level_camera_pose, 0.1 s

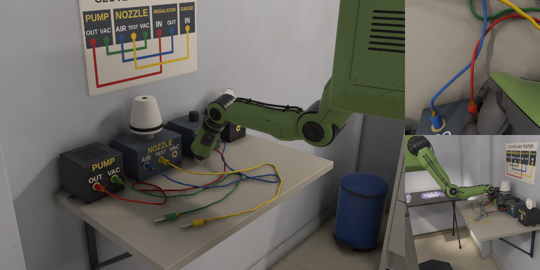R -9 528 1240, -23 35 91, -31 86 -41, 2, tips 21 34 107, 18 59 108, 7 45 62, -10 43 56. Base. Camera 570, 0 37 93, 100 1 0
R498632560477535591469586459002t500500500i500500500m500500500r500500500 B500500500

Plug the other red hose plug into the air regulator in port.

R498632560477535591468586459000t500509495i502491495m500500501
